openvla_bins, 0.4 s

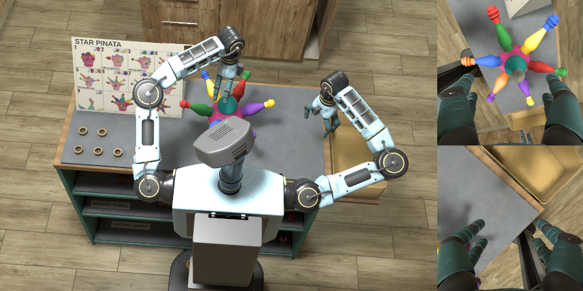R 357 -81 1811, -5 52 85, 59 70 -40, 80, tips 19 -48 131, 19 49 131, -19 49 131, -19 -48 131. L 30 -210 1761, -4 52 86, 37 -79 49, 112, tips 18 66 131, 19 -66 131, -19 -66 131, -19 66 131. Base. Camera 2566, 4 -52 -85

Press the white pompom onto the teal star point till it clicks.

128 128 128 128 128 128 182 128 128 128 128 128 128 128 128 128 128 128 128 67 138 97 128 128 128 255 128 128 128 128 128 128 128 128 128 128 128 128 128 128 128
